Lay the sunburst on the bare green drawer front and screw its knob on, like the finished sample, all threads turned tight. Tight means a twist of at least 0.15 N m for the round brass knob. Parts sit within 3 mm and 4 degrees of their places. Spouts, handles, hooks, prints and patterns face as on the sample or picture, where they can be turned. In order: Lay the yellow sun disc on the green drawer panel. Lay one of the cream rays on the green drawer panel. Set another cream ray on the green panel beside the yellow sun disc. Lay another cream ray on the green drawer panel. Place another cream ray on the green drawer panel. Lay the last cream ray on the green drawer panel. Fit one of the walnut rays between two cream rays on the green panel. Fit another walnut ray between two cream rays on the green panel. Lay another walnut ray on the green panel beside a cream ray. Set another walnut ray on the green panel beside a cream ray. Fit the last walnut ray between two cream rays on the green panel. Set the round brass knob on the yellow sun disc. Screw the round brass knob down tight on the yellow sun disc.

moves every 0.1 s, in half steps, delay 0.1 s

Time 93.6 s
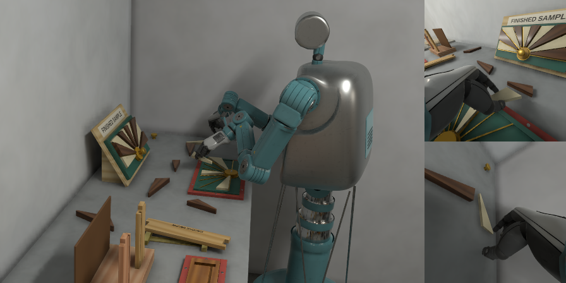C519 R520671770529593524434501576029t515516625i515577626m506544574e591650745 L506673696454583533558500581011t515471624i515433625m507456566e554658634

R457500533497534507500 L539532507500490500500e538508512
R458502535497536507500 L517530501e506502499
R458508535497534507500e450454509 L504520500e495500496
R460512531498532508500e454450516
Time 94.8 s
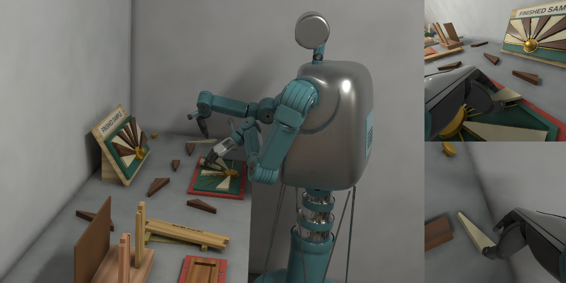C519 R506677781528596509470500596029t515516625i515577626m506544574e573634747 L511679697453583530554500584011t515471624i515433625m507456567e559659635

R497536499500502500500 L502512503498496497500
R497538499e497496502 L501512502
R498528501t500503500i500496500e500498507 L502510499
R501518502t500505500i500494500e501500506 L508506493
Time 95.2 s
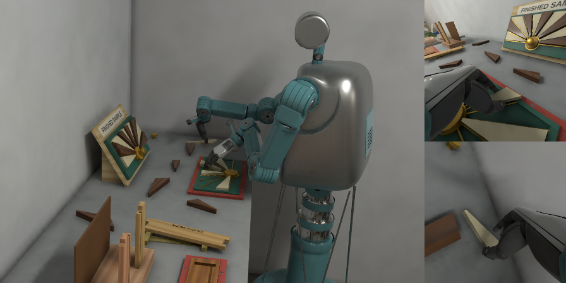C519 R505684781528596509471500596028t515517625i515576626m506544574e572634747 L512681697454584529552500585011t515471624i515433625m507456567e559659636

R500510500t500506500i500494500 L513502490
Rt500505500i500494500 L515502491
Rt500505500i500494500 L514500492e517504494
Rt500505500i500494500 L510500494499500498500e519504496
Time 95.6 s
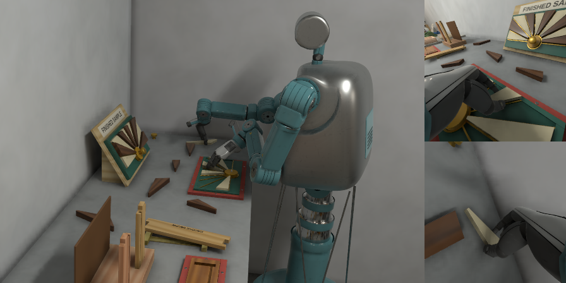C519 R505685781528596509471500596019t515522625i515569626m506544574e572634747 L515681695454584529552500585011t515471624i516434625m507456567e562660634

Rt500502499i500497499 L509500495e513502499
Rt500506498i501493498m500500499 L503500498
Rt501510497i502490497m500500497 L500502500499500498500t500497500
Rt501511497i502489497 Lt500499500i500501500
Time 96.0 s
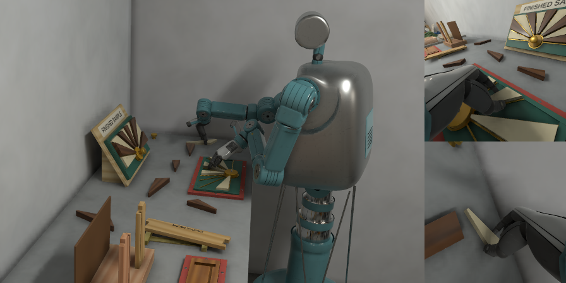C519 R505685781528596509471500596018t515523624i515568625m506544573e572634747 L515682695454584528552500585011t516471624i516434625m507456567e563660634

Rt501511498m500500497 Lt500501500i500499500
Rm500500497 Lt500501500i500498500
Rm500500497 Lt500502500i500498500
Rm500500497 Lt500503500i500497500
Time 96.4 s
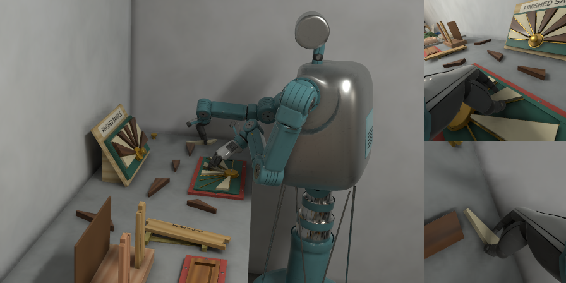C519 R505685781528596509471500596017t515523624i516567625m507544569e572634747 L515682695455585528552500585014t516472624i515432625m507456567e563660634

Lt500504500i500498500m500500501
Ri500490498m500500497 Lt500504500m500500504
R500498500 Lm500500505
R501482497500498500500 Li500499500m499500505
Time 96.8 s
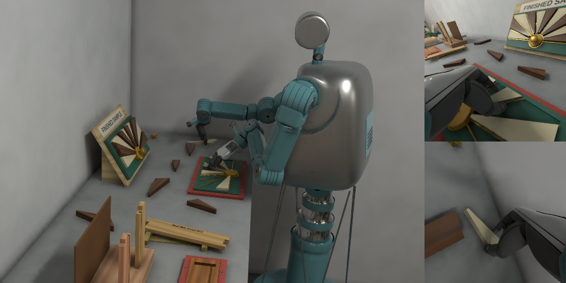C519 R505685781528596509471500596017t515524624i515568625m507544566e572634747 L515682695455585528552500585019t515477624i515430625m507456570e563660634

R501464495500494500500m500500497 L500496500m499500504
R503450486500484500500 L500484500e514502508
R504446476500474500500 L500470500500502500500e522502510
R506458468500468500500m500501499 L501462495499512498500e512502497
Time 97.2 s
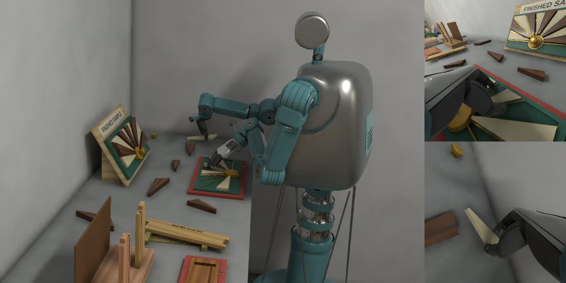C519 R506676778526596512461500592017t515524624i515568626m507544563e576637749 L516678695455585528553500585019t515477624i516429625m506456574e566660635

R506474464499464498500 L499460487496522498500t500503500i500498500e497504479
R507488465501462497500 L498470480495530496500
R507494465500462500500 L497480483497532495500t500502500
R507498465500462500500 L498490489498522497500
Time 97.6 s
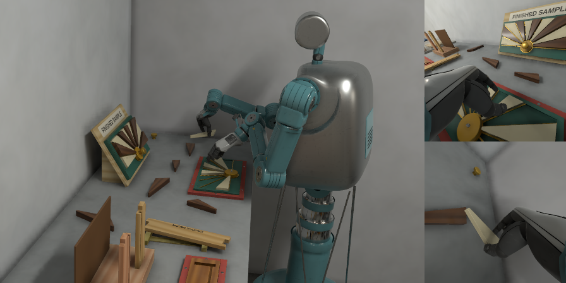C519 R507672771523596519437499578018t515524624i515568626m507545563e583642751 L515672692464587535569500573023t515479624i516427625m506456574e564661629

R508500463499462498500
R507500465499462498500
R508500467500464500500
R508500467500464500500
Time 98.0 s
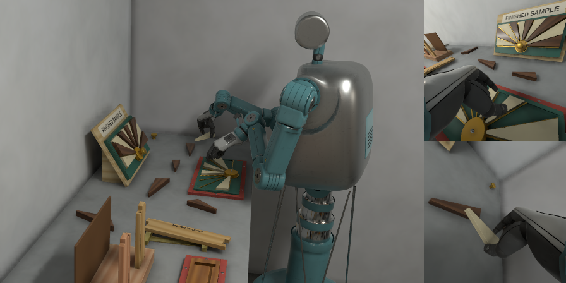C519 R509672763517595525418500557018t515524624i515568626m507545563e589646753 L515671691466587535571500570023t515479624i516427625m506456574e563661628

R509500464500462500500
R507500465500462500500
R508500467500464500500
R505500481500478500500
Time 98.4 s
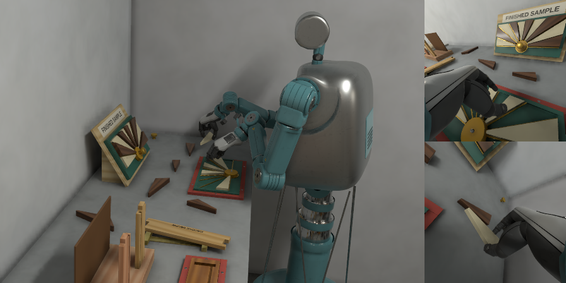C519 R510672756509595529405500532018t515524624i515568626m507545563e595648756 L515671691466587535571500570023t515479624i516427625m506456574e563661628

hold
hold
hold
B500505503
B502517510
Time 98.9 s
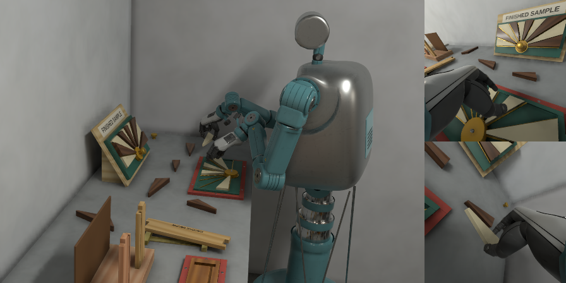C519 R510672755508595529404500529018t515524624i515568626m507545563e595648756 L515671691465587535571500570023t515479624i516427625m506456574e563661627

B504532519
L497502495 B504543526
B504546528
B504541525
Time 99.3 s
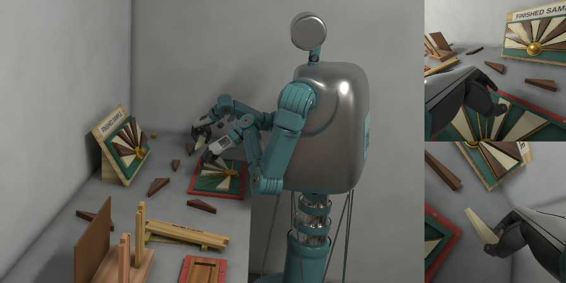C519 R497672735507595530403500523018t515524624i515568626m507545563e580648739 L506672672463587533567500575023t515479624i516427625m506456574e557661608

B503527517
B501510506
Rt499510498i502489497
hold
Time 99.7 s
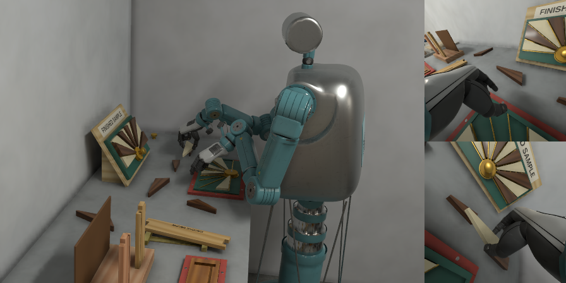C519 R489672721505595530402500519018t515524624i515568626m507545563e573648732 L501672658462587532564500577023t515479624i516427625m506456574e555661600

hold
hold
hold
R502500499500498500500 L500500500500502500500
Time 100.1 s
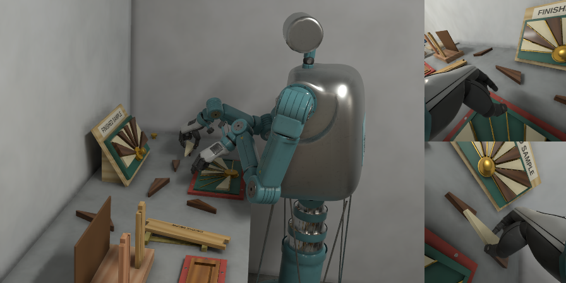C519 R490672722505595530402500519018t514523624i515567625m507545563e574648732 L501672659462587532564500577023t515479624i516427625m506456574e555661601

R505500485500484500500 L499498491499516498500
R510500473500470500500 L500496484495530496500
R511500468500464500500t502511498 L499496479495536496500
R511500468500462500500 L499496479495538496500
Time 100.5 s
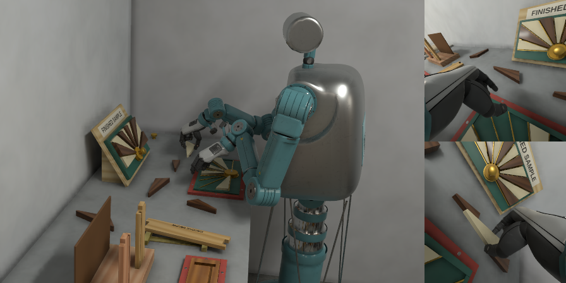C519 R491672718501595530400500504018t514523624i515567625m507545563e576649734 L502671657469588535574500567023t515479624i516427625m506456574e554661593

R511500468500462500500 L500498481495538496500e479492438
R513500467500462500500 L499500482495538496500
R513500467500462500500 L498500480493538497500
R511500468500462500500 L500500481495538499500
